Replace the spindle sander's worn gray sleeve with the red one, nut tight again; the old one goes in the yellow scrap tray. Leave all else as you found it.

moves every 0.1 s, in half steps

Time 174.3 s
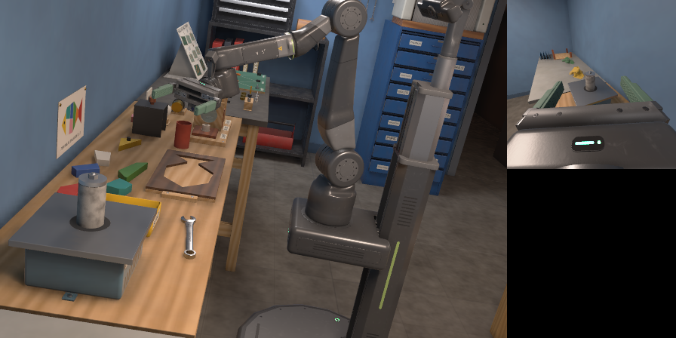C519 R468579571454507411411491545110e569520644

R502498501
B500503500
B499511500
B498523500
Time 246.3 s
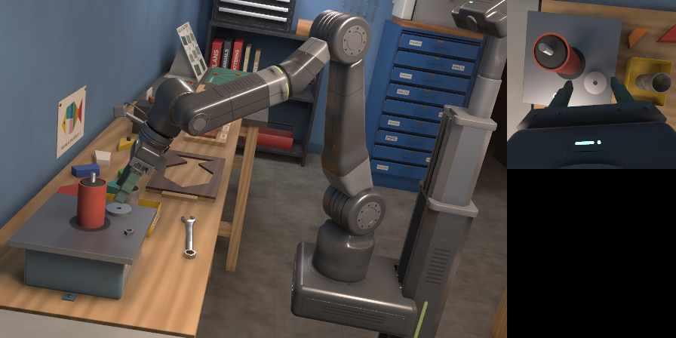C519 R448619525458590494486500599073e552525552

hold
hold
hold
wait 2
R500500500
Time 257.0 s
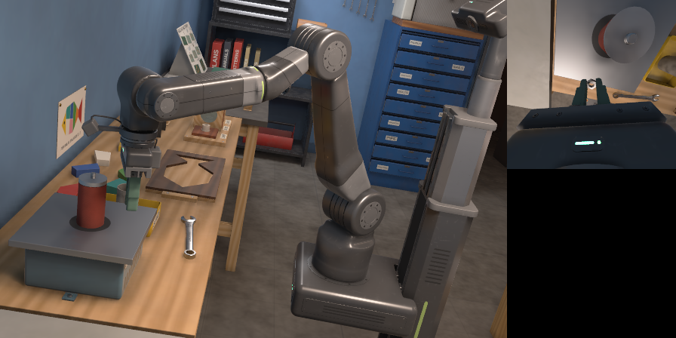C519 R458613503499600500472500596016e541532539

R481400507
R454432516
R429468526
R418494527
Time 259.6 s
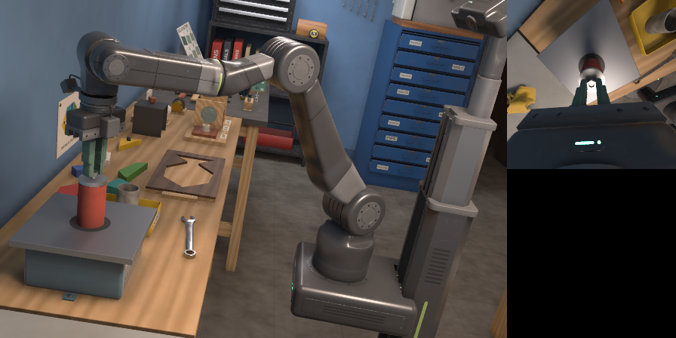C519 R437604509499600500561500579016e526542538

R504500501498614499500
R504500501498614499500
R502500501500614500500
R502500501500614500500
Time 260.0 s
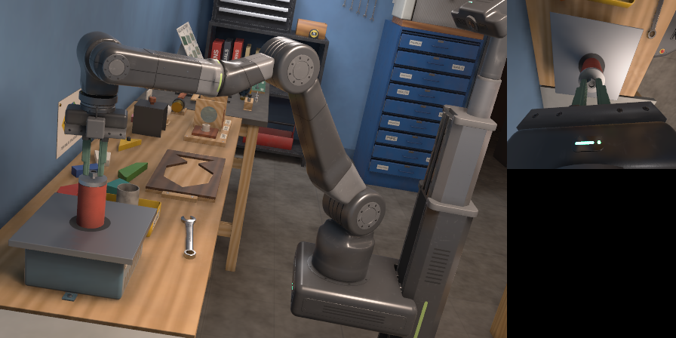C519 R438605509500600500600500507016e526542538

R502500501498614499500
R502500501498612501500
R502500501499612502500
R502500501500614500500
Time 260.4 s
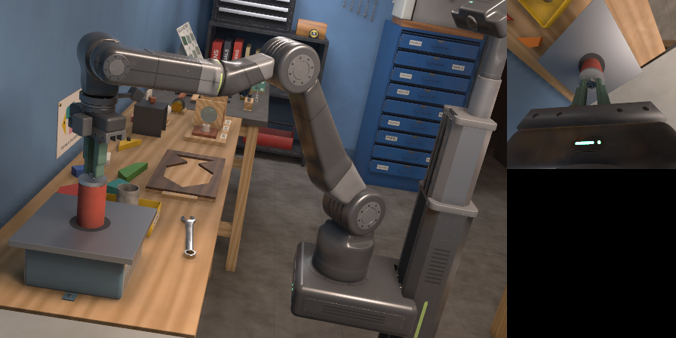C519 R438605509500600500573500432016e526542538

R502500501500614500500
R502500501499614502500
R502500501499614502500
R502500501500614500500
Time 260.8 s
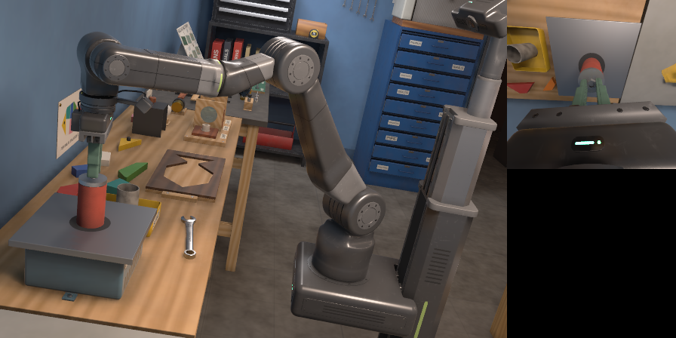C519 R438605509500600500498500400016e526542538

R502500501500614500500
R501500502499614502500
R501500502499614502500
R501500502499614502500
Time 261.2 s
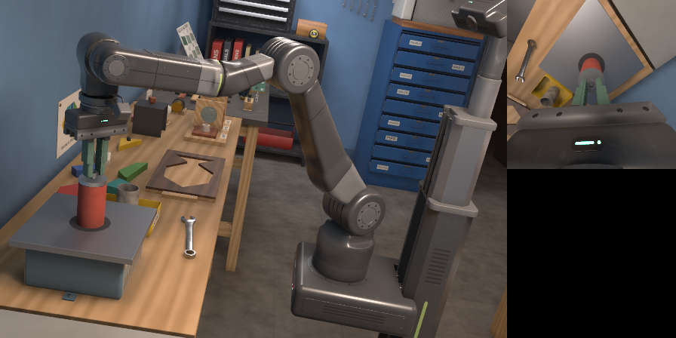C519 R438605509500600500425500434016e526542538

R501500502499614502500
R501500502499614502500
R501500502499612502500
R501498502499612502500
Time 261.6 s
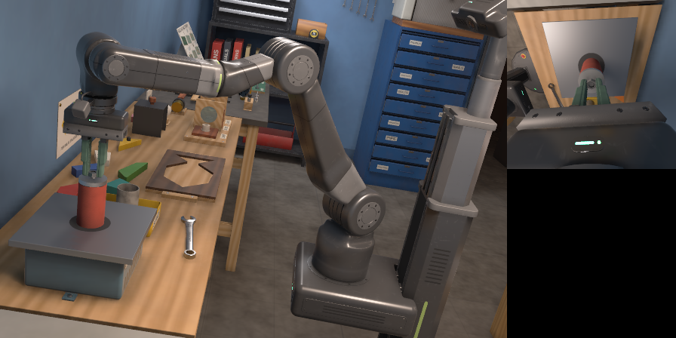C519 R438605509500600500400500501016e526542538

R501498502500614500500
R501498502499608502510
R501498502499568502509
hold
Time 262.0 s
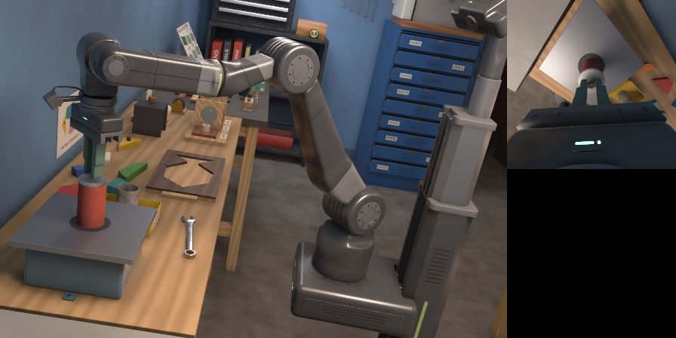C519 R437605509500600500431500573022e526542538

R501498502500504500500
hold
hold
hold
hold
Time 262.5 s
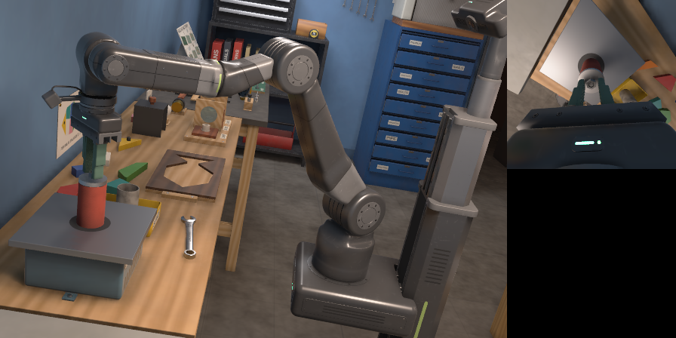C519 R437605509500600500433500574025e526542538

R504498501500454500500
R504498501500410500500
R501498502500392500500
R501498502500390500500
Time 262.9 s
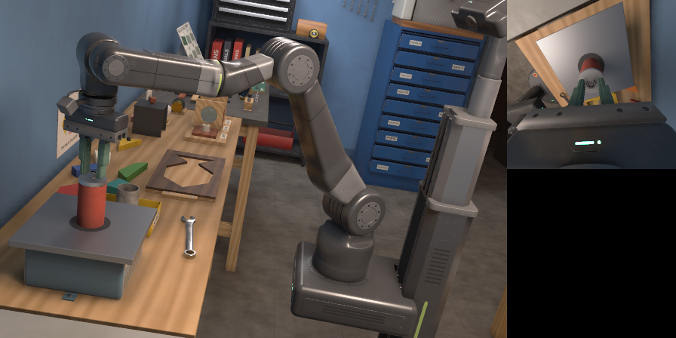C519 R437605509500600500402500521025e526542538

R501498502500390500500
R504498501500390500500
R504498501500390500500
R501498502500390500500
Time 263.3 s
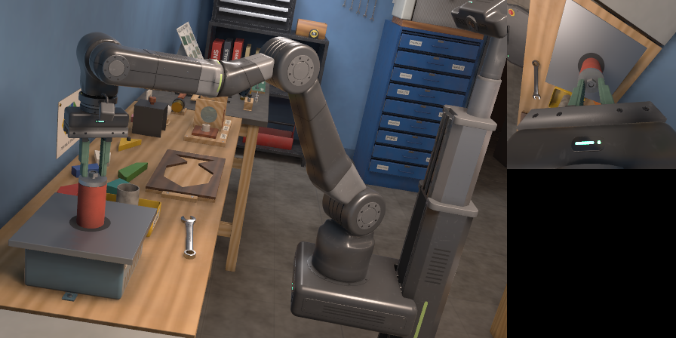C519 R438605509500600500417500444025e526542538

R501498502500390500500
R501498502500390500500
R504498501500390500500
R504498501500390500500
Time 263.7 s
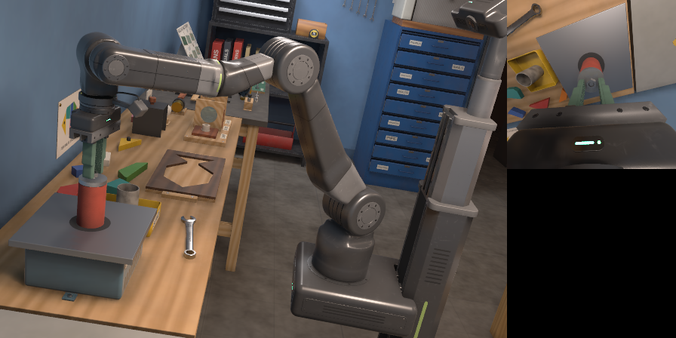C519 R438605509500600500483500401025e526542538

R504498501500390500500
R501498502500390500500
R501498502502392501500
R501498502502392501500
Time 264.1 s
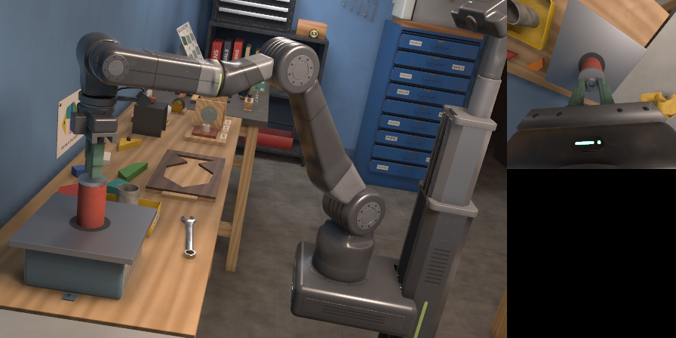C519 R438605509500600500559500419025e526542538

R504498501500390500500
R503498503500390500500
R501498502500390500500
R502498501500390500500
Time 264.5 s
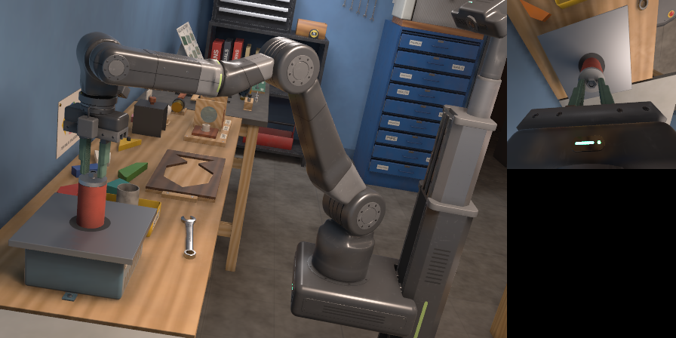C519 R438605509500600500597500477025e526542538

R502498501500390500500
R503498503500390500500
R503498503500390500500
R501498502500390500500
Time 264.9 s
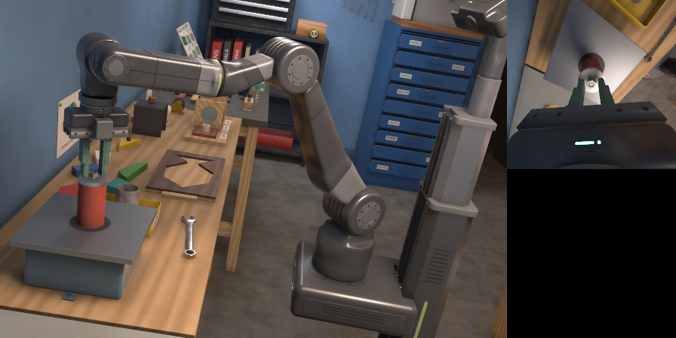C519 R438605509500600500578500562025e526542538

R502498501500390500500
R502498501499398502500
R501498502499434502500
hold
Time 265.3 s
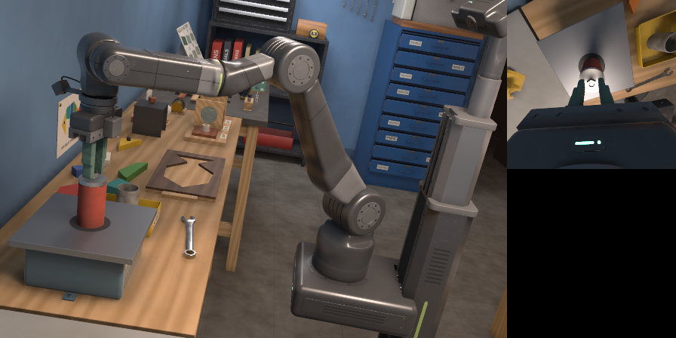C519 R438605509499600500530500595025e526542538

hold
R504498501500500500482
hold
hold
hold
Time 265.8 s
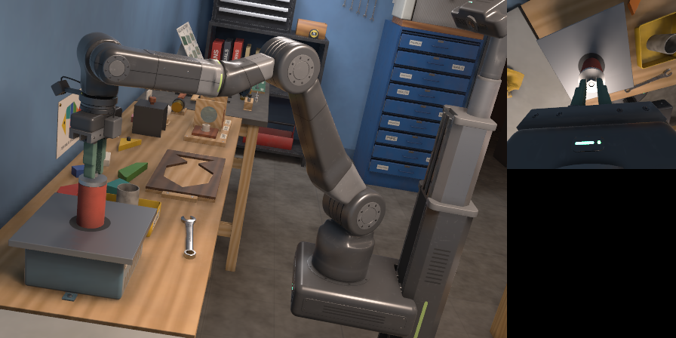C519 R438605509500600500530500595019e526542538

hold
hold
R501498502500508500500
R501498502500546500500
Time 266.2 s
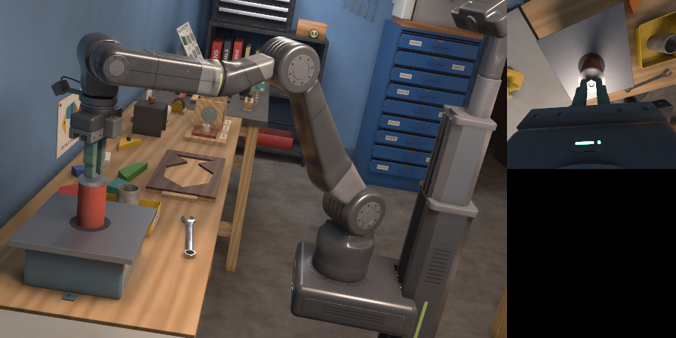C519 R438605509500600500532500595016e526542538

R501498502500586500500
R501498502500604500500
R501498502500608500500
R501498502500610500500
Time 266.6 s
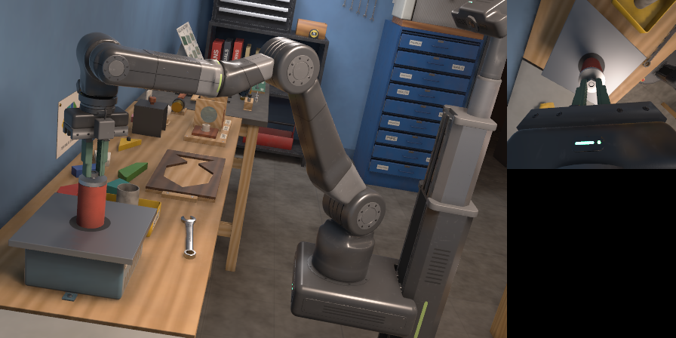C519 R438605509500600500585500552016e526542538

R501498502499610502500
R501498502499610502500
R501498502500610500500
R501498502500610500500
